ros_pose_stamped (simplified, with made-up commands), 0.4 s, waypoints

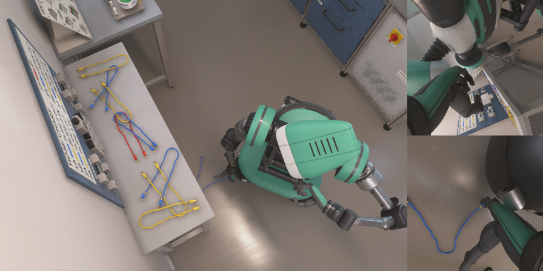R 242 -332 86, 54 -53 -65, -42 51 -75, 96, tips 15 -36 106, 23 130 107, 2 129 109, -12 131 104, -30 123 85. L 385 17 911, 35 -89 -30, 93 37 0, 14, tips 18 -26 106, 17 -68 108, 6 -43 74, -10 -40 66, -21 -39 60. Base. Camera 742 -187 2209, -32 -17 -93, -40 92 -2
right_pose: {position: {x: 0.2420, y: -0.3322, z: 0.0855}, orientation: {x: -0.322, y: 0.851, z: -0.378, w: 0.175}}
right_gripper: {position: 0.0960}
right_thumb: {thumb_x: 0.0147, thumb_y: -0.0363, thumb_z: 0.1063}
right_index: {index_x: 0.0233, index_y: 0.1304, index_z: 0.1068}
right_middle: {middle_x: 0.0024, middle_y: 0.1295, middle_z: 0.1087}
right_ring: {ring_x: -0.0123, ring_y: 0.1306, ring_z: 0.1045}
right_little: {little_x: -0.0301, little_y: 0.1234, little_z: 0.0855}
left_pose: {position: {x: 0.3849, y: 0.0174, z: 0.9105}, orientation: {x: 0.451, y: 0.667, z: -0.333, w: 0.490}}
left_gripper: {position: 0.0143}
left_thumb: {thumb_x: 0.0176, thumb_y: -0.0263, thumb_z: 0.1061}
left_index: {index_x: 0.0174, index_y: -0.0677, index_z: 0.1075}
left_middle: {middle_x: 0.0064, middle_y: -0.0435, middle_z: 0.0743}
left_ring: {ring_x: -0.0097, ring_y: -0.0402, ring_z: 0.0660}
left_little: {little_x: -0.0215, little_y: -0.0390, little_z: 0.0598}
base: {forward: 0.0000, left: 0.0000, turn_left: 0.000}

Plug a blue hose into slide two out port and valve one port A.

right_pose: {position: {x: 0.2441, y: -0.3331, z: 0.0872}, orientation: {x: -0.321, y: 0.851, z: -0.378, w: 0.175}}
right_thumb: {thumb_x: 0.0142, thumb_y: -0.0366, thumb_z: 0.1066}
right_index: {index_x: 0.0073, index_y: 0.1222, index_z: 0.1091}
right_middle: {middle_x: 0.0174, middle_y: 0.1325, middle_z: 0.1057}
right_little: {little_x: -0.0307, little_y: 0.1251, little_z: 0.0823}
left_pose: {position: {x: 0.3849, y: 0.0174, z: 0.9104}, orientation: {x: 0.451, y: 0.668, z: -0.333, w: 0.490}}
left_gripper: {position: 0.0142}
left_thumb: {thumb_x: 0.0176, thumb_y: -0.0262, thumb_z: 0.1061}
left_middle: {middle_x: 0.0064, middle_y: -0.0428, middle_z: 0.0744}
left_ring: {ring_x: -0.0097, ring_y: -0.0396, ring_z: 0.0661}
left_little: {little_x: -0.0211, little_y: -0.0390, little_z: 0.0591}
base: {forward: -0.0001, left: 0.0001, turn_left: 0.000}
